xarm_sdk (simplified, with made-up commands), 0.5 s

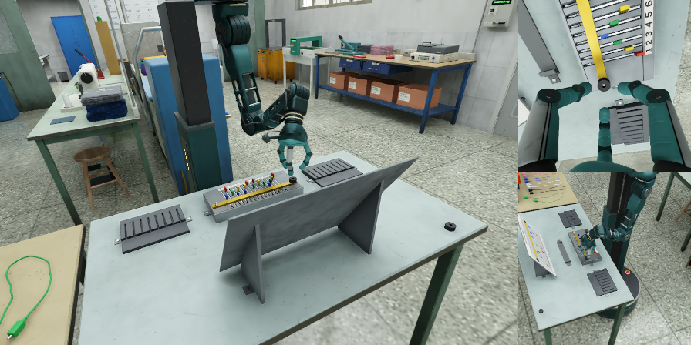R 128 -346 918, 0 0 -100, 68 73 0, 46, tips 0 -31 153, 27 16 153, -27 16 152. Base. Camera -317 -1090 1375, 34 81 -48, 91 -42 -6
arm.set_servo_cartesian([127.8, -345.7, 918.3, 179.9, 0.0, 137.1])
arm.set_gripper_position(265)
arm.move_thumb(0.0, -31.2, 152.6)
arm.move_index(27.3, 15.8, 152.6)
arm.move_middle(-27.0, 15.6, 152.3)
base.move(0.0, 0.0, 0.0)

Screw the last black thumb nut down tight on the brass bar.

arm.set_servo_cartesian([127.8, -346.0, 919.5, 179.9, 0.1, 137.3])
arm.set_gripper_position(264)
arm.move_thumb(0.0, -31.3, 152.6)
arm.move_index(26.6, 15.5, 152.4)
arm.move_middle(-27.3, 15.3, 152.2)
base.move(2.0, 0.0, -0.7)
